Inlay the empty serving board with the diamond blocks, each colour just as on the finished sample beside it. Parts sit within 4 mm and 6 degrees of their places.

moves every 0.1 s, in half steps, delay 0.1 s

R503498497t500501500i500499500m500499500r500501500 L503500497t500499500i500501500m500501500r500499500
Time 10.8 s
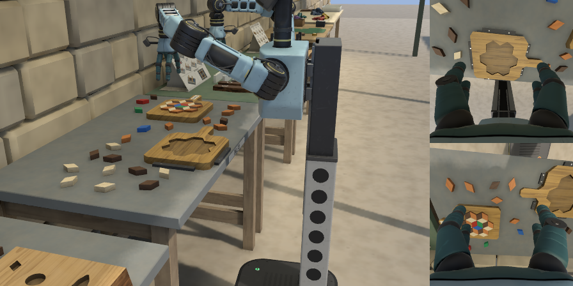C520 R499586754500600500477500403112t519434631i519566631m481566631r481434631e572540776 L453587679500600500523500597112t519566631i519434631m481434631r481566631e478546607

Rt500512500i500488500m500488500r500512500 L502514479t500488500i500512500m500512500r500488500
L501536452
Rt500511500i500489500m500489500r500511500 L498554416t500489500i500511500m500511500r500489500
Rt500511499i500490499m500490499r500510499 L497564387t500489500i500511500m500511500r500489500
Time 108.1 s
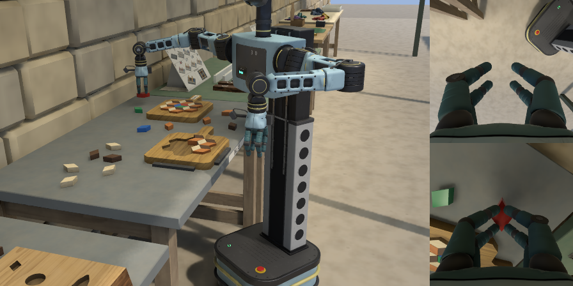C520 R403642840500600500491500600004t519491630i519511630m481513630r481489630e480576839 L529635602500600500534500594031t518524631i519476631m481476631r481524631e604578617

R556492358499522499500i500485493m500485494r500515493
R559498356499522499500t499510495i500484492m500484493r500516492
R560500354499522499500
R560500354497522500500
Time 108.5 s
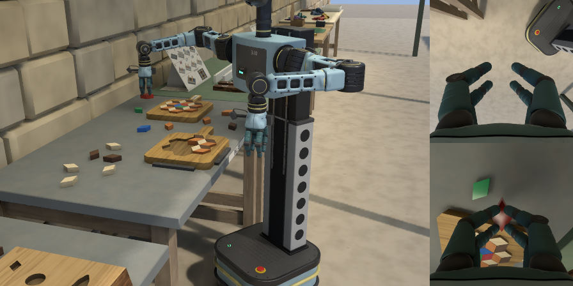C520 R412640816499600501504499600004t519491630i519511630m481513630r481489630e484575841 L529635602500600500534500594031t518524631i519476631m481476631r481524631e604578617

R562500353496524498500
R562500353496524498500
R562500353497524497500
R562500356499522499500
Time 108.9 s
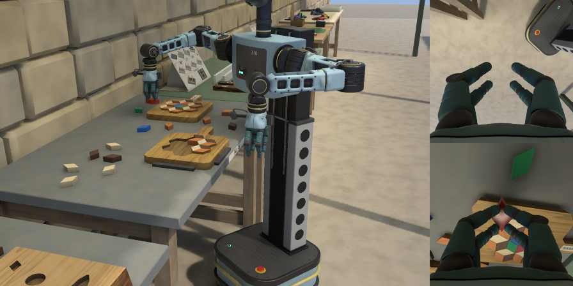C520 R422640791499600501518499598004t519491630i519511630m481513630r481489630e479575839 L529635602500600500534500594031t518524631i519476631m481476631r481524631e604578617

R562500356499522499500
R563500357499522499500
R564500356497522497500
R564500356497522500500
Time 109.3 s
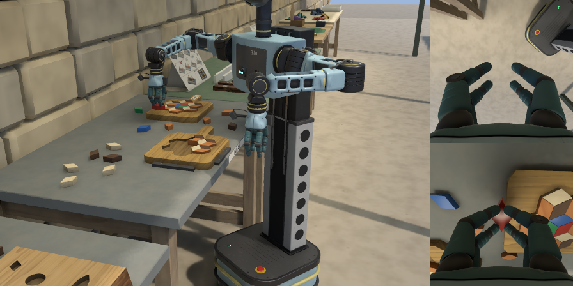C520 R432640766499600501531499595004t519491630i519511630m481513630r481489630e466579831 L529635602500600500534500594031t518524631i519476631m481476631r481524631e604578617

R564500356497522500500e409526410
R566500357497522500500e412522393
R564498359499522499500e417518378
R566500360499522499500
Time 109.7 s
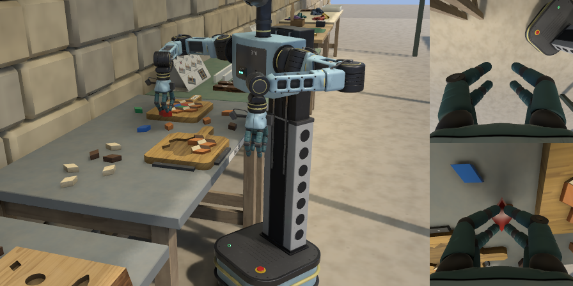C520 R443640741499600501543500590004t519491630i519511630m481513630r481489630e451584813 L529635602500600500534500594031t518524631i519476631m481476631r481524631e605578617

R566500360499524499500
R566500360499524499500
R567498359497522500500
R569498360497522500500
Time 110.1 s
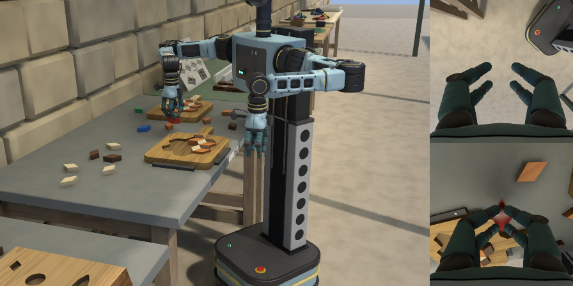C520 R454640716500600501556499583004t519491630i519511630m481513630r481489630e442587788 L529635602500600500534500594031t518524631i519476631m481476631r481524631e605578617

R569500360497522500500e500506343
R568502363499522499500
R563506371497522500500
R558510384497520500500
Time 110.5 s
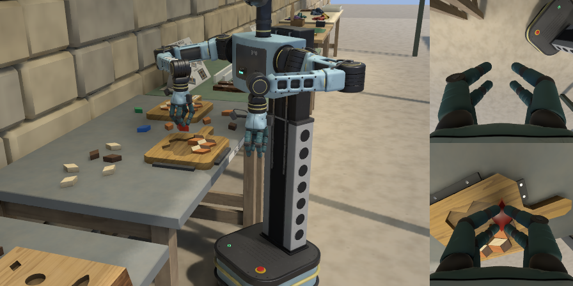C520 R465641691500600501566499575004t519491630i519511630m481513630r481489630e443589761 L529635602500600500534500594031t518524631i519476631m481476631r481524631e605578617

R546514409497518500500
R534516434497512500500
R519512462499508501500
hold
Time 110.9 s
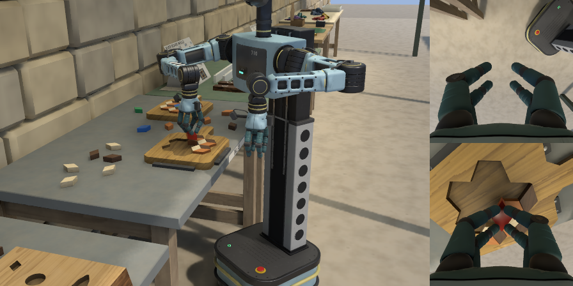C520 R473643675500600501573499568004t519491630i519511630m481513630r481489630e448590747 L529635602500600500534500594031t518524631i519476631m481476631r481524631e605578617

Rt499508496i500487494m500487494r500513494
R500500503497500500500t499506498i500489496m500490496r500510496
hold
hold
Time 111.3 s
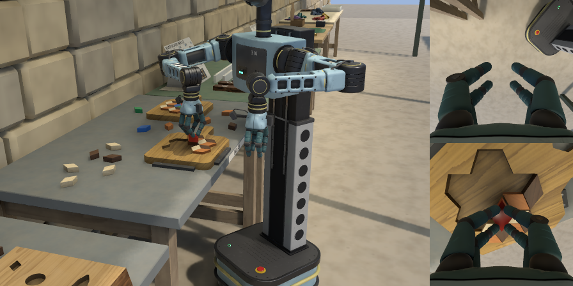C520 R474644674500600500574500567004t519491630i519511630m481513630r481489630e448590747 L529635602500600500534500594031t518524631i519476631m481476631r481524631e605578617

R499502501500498500500
R497506503
R497514503
R498520504
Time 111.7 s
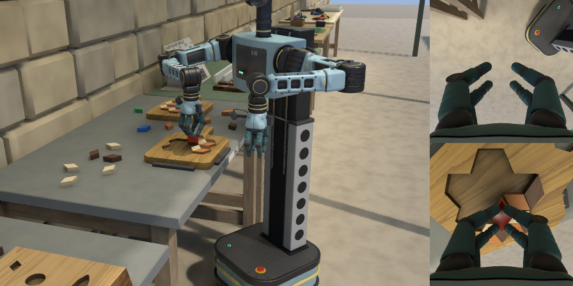C520 R473644674500600500573500568004t519491630i519511630m481513630r481489630e448590747 L529635602500600500534500594031t518524631i519476631m481476631r481524631e605578617

R500524503
R501524504
R506518506
R510512507
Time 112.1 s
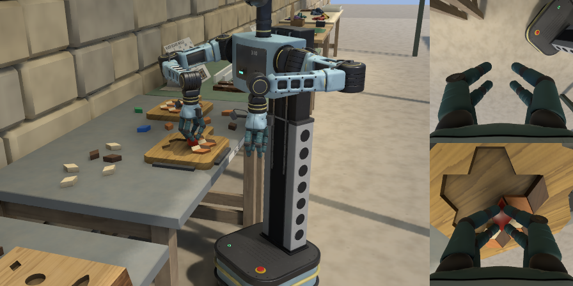C520 R473649674500600500573500568004t519491630i519511630m481513630r481489630e449592747 L529635602500600500534500594031t518524631i519476631m481476631r481524631e605578617

R507506507
hold
hold
hold
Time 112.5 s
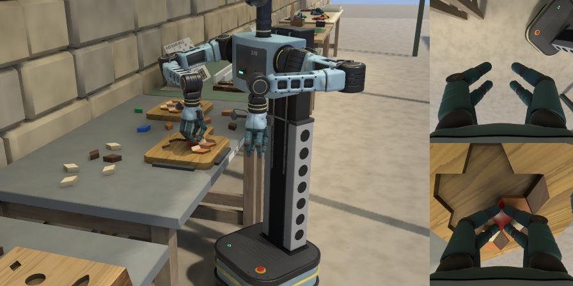C520 R474650675500600500573500568004t519491630i519511630m481512630r481489630e449593747 L529635602500600500534500594031t518524631i519476631m481476631r481524631e605578617

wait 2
R503500503t499505498i500492496m500492497r500509496
Rt499498499i500499498m500499499r500501498
Rt499490501i500508501m500507501r500493501
Rt500488501i500511501m500510501r500490501
R501488504t500490501r500490501
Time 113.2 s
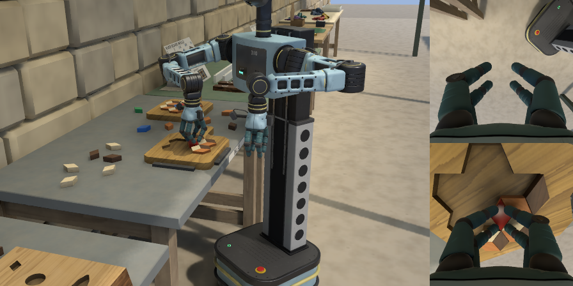C520 R475650675500600500573500568017t518483631i519516630m481517630r481484630e449593747 L529635602500600500534500594031t518524631i519476631m481476631r481524631e605578617

R498472504r500494501
R494452511
R487442527
R467456564
